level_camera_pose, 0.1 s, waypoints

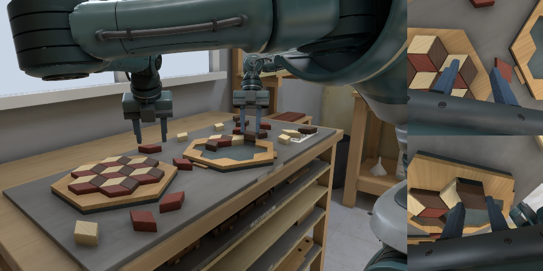R 139 245 896, -9 90 -43, 98 0 -20, 35. L -136 211 721, -5 93 38, 99 0 12, 51. Base. Camera 314, -1 28 96, 100 2 0
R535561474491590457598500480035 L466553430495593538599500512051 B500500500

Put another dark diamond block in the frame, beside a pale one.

R534564475492590457598499481000 B501500500
